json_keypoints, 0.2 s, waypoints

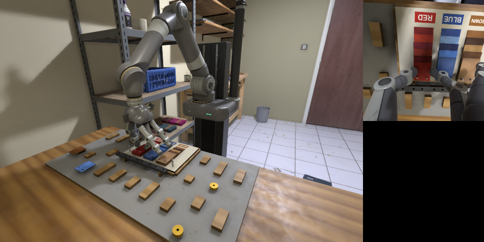R 560 -41 68, -3 0 -100, -1 100 0, 28, tips 0 -27 176, 30 123 159, 0 25 178, -30 122 159. Base. Camera 1014 457 408, -79 -51 -35, -53 85 -3
{"arm": {"points": [564.2, -40.8, 188.3, 560.3, -65.4, 68.4, 559.8, -16.9, 68.3], "thumb": [0.0, -27.0, 175.8], "index": [30.3, 122.8, 158.6], "middle": [0.0, 24.8, 178.0], "ring": [-30.3, 122.4, 159.2]}, "base": [0.0, 0.0, 0.000]}

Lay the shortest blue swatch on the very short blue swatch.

{"arm": {"points": [564.2, -40.7, 203.3, 560.4, -68.5, 83.4, 559.7, -13.7, 83.3], "thumb": [0.0, -30.0, 175.8], "index": [30.3, 124.3, 157.3], "middle": [0.0, 27.1, 178.0], "ring": [-30.3, 124.5, 156.8]}, "base": [0.7, 0.0, 0.000]}
